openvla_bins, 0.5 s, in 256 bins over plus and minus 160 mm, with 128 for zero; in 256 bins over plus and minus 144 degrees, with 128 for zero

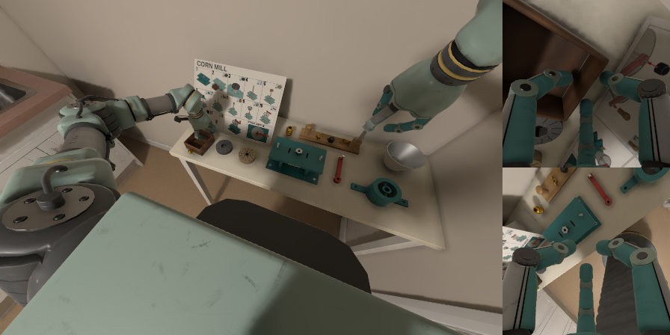R 294 -104 383, 6 23 97, -6 97 -23, 29, tips 0 -23 147, 19 11 146, -19 11 146. L -222 -173 815, -1 30 95, -56 -79 24, 39, tips 0 27 146, 24 -14 147, -24 -14 146. Base. Camera 640, 0 -53 -85

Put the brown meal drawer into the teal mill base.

128 128 128 128 128 128 52 128 128 128 128 128 128 128 128 128 124 118 97 126 131 133 69 128 128 128 128 128 128 128 128 128 128 128 128
